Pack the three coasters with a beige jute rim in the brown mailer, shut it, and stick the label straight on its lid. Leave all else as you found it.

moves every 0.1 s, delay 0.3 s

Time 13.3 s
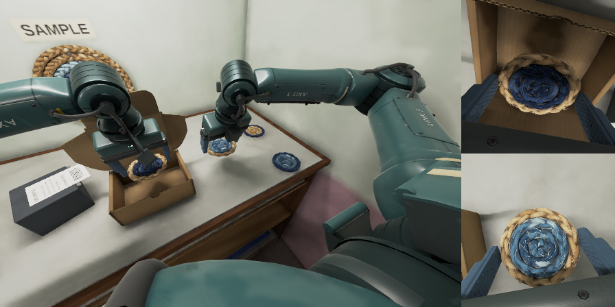C541 R490574345480591535586500550094e576529330 L443572321486596525414500449094e391525263

L499505500
L499512499
L499523498
L498531498
L497535498500501500500
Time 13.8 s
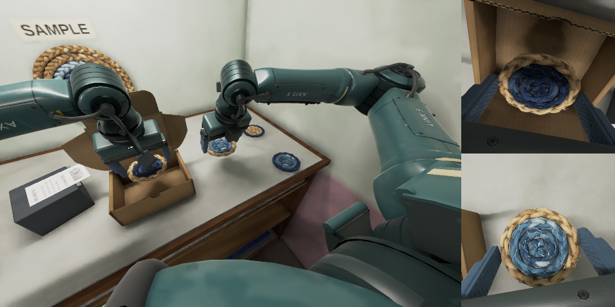C541 R490574345480591535586500550094e576529330 L443574320485596525414500449094e391525263

L498534498
L499527499
L499519499
L500512500
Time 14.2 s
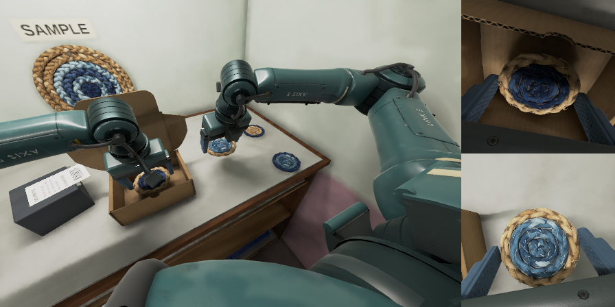C541 R490574345480591535586500550094e576529330 L443585320486596525413500450094e389531262

L500507500
hold
L500501500500500501513
hold
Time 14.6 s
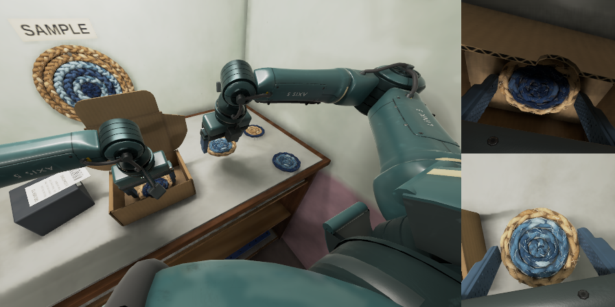C541 R490574345480591535586500550094e576529330 L442594320486596525413500450094e389535263

hold
hold
L500498500
L500492499
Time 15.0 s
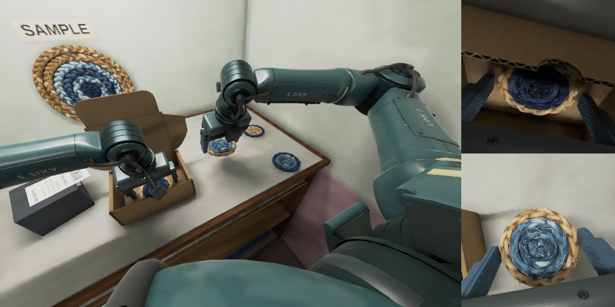C541 R490574345480591535586500550094e576529330 L442594320485596525413499450103e389536263

R499500499 L500483499
R493500496 L501469499
R484500492 L500457498
R471500485 L493455492
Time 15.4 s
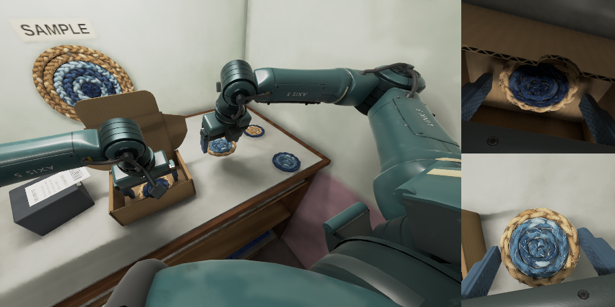C541 R490574344480591535586500550094e576529330 L442592319485596525413499450108e389535263

R459500479 L483461486
R453500476 L471475478499500499500
R452500476 L462488472
R451500475 L457494469e471499454
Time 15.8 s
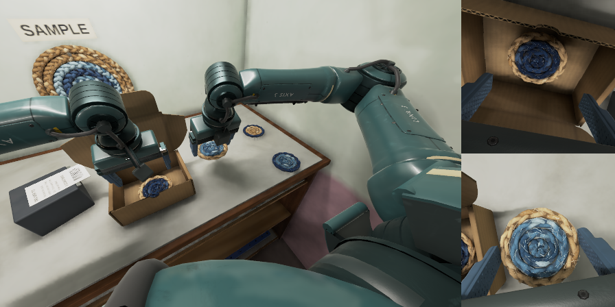C541 R484574341480592535587500550094e569529333 L441578318485596525413499450108e388528261

R452499476 L458495469499500500500
R453499476501500501500 L458495469
R455500477 L457495469498500499500
R465500482 L457495470
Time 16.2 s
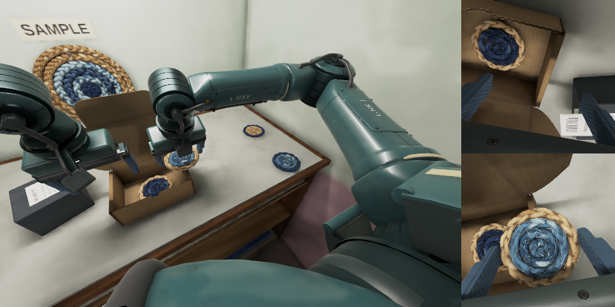C541 R462574330480592535587500550094e546526336 L425570306486596525413500450108e378525245

R477500488 L461496472
R489500495 L470497478
L480497485
R500500500 L490499493
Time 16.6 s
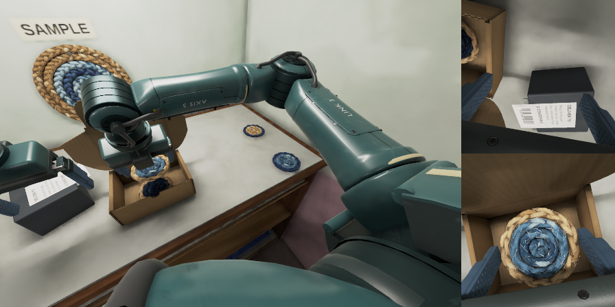C541 R445574322480591536587500550094e526525332 L408568293487596523413500451108e370528224

hold
hold
hold
hold
